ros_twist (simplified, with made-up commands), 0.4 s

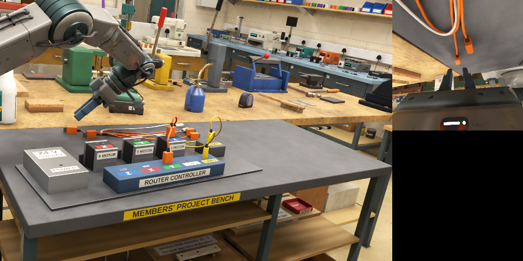R 523 252 60, -65 24 -72, -35 -94 0, 24. Base. Camera 110 -858 398, 58 77 -28, 82 -56 15

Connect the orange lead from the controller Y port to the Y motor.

twist: {linear: {x: -0.014, y: 0.002, z: -0.042}, angular: {x: 0.00, y: 0.00, z: 0.00}}
gripper: {position: 0.024}
cmd_vel: {linear: {x: 0.000, y: 0.000}, angular: {z: 0.000}}
